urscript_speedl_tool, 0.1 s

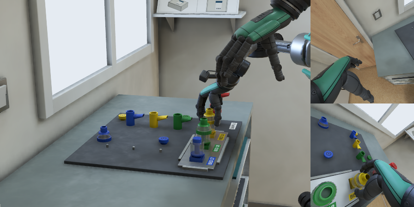R 165 478 1460, 0 100 1, -50 -1 86, 54, tips 14 12 124, 24 81 125, 7 81 125, -9 40 61, -21 39 55. L 184 217 926, 1 100 0, 99 -1 11, 96, tips 15 12 123, 21 -106 124, 4 -106 125, -13 -107 122, -28 -104 102. Base. Camera 553, 0 28 96, 100 2 0

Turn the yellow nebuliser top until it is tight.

speedl(in_tool([0.002, 0.002, -0.008, 0.00, 0.01, -0.56]), a=5) # right
rq_move(108) # right
set_thumb([0.000, 0.000, 0.000]) # right
set_index([0.000, 0.000, 0.000]) # right
set_middle([0.000, 0.000, 0.000]) # right
set_ring([0.000, 0.000, 0.000]) # right
set_little([0.000, 0.000, 0.000]) # right
speedl(in_tool([0.000, 0.000, 0.000, 0.00, 0.00, 0.00]), a=5) # left
rq_move(0) # left
set_thumb([0.000, 0.000, 0.000]) # left
set_index([0.000, 0.000, 0.000]) # left
set_middle([0.000, 0.000, 0.000]) # left
set_ring([0.000, 0.000, 0.000]) # left
set_little([0.000, 0.000, 0.000]) # left
set_base([0.000, 0.000, 0.00])
